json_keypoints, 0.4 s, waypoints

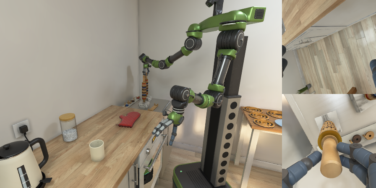R 380 -819 1209, 1 1 -100, 79 61 1, 22, tips 0 -19 144, 12 20 146, -12 20 146. L 583 462 1096, 61 29 -74, -66 -32 -68, 126, tips 0 75 145, 12 -74 147, -12 -74 147. Base. Camera 816 1083 1513, -18 -94 -28, -98 19 -1
{"right": {"points": [379.3, -819.8, 1328.8, 363.6, -831.9, 1208.6, 396.9, -806.0, 1209.1], "thumb": [0.0, -19.5, 143.8], "index": [11.5, 20.1, 145.7], "middle": [-11.5, 19.6, 145.7]}, "left": {"points": [510.2, 427.2, 1184.2, 535.0, 439.0, 1046.4, 631.8, 485.9, 1145.3], "thumb": [0.0, 75.2, 145.4], "index": [11.5, -74.1, 146.5], "middle": [-11.5, -74.1, 146.5]}, "base": [0.0, 0.0, 0.000]}

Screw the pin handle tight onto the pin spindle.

{"right": {"points": [380.5, -819.6, 1332.4, 382.4, -838.6, 1212.4, 379.1, -800.1, 1212.5], "thumb": [0.0, -18.5, 145.8], "index": [11.5, 17.1, 146.7], "middle": [-11.5, 16.6, 146.7]}, "left": {"points": [510.0, 427.8, 1183.9, 534.7, 439.5, 1046.1, 631.5, 486.5, 1144.9]}}
